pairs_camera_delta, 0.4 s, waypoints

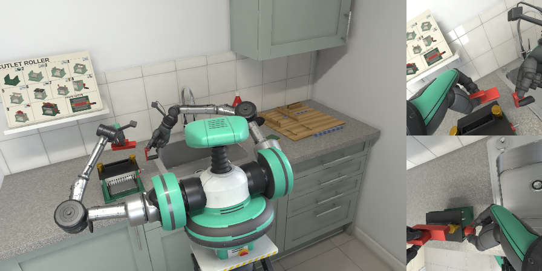R -261 59 1435, -56 77 -31, -10 31 95, 6, tips 15 31 124, 16 60 125, 6 45 62, -10 43 56, -22 42 51. L -366 25 1369, 13 60 79, 37 71 -60, 8, tips 15 -33 124, 22 -55 126, 6 -57 125, -12 -46 119, -28 -52 110. Base. Camera 1805, -7 -88 -47

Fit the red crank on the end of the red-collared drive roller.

R: position x=+2 y=+35 z=+9 rotation rx=+0.6 ry=-1.4 rz=-0.6 grip=-6 thumb thumb_x=+5 thumb_y=+37 thumb_z=-18 index index_x=+7 index_y=-36 index_z=-19 middle middle_x=+0 middle_y=+0 middle_z=+0 ring ring_x=+0 ring_y=+0 ring_z=+0 little little_x=+0 little_y=-1 little_z=+1 | L: position x=+0 y=+0 z=+0 grip=-8 thumb thumb_x=+4 thumb_y=-34 thumb_z=-16 index index_x=-2 index_y=+23 index_z=-12 middle middle_x=-1 middle_y=+12 middle_z=-7 ring ring_x=+0 ring_y=+1 ring_z=-1 little little_x=+0 little_y=+0 little_z=+0 | base forward=+0 left=+0 turn_left=+0.0
